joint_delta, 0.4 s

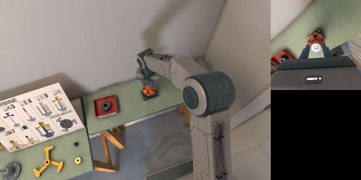R joints 15 42 23 90 -18 52 44, 626 2 111, 0 1 -100, -50 -87 -1, 44. Torso joints 559. Base. Camera 198 123 907, 47 -5 -88, -30 -95 -11

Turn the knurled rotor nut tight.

R582529627504388521053500 B500500500
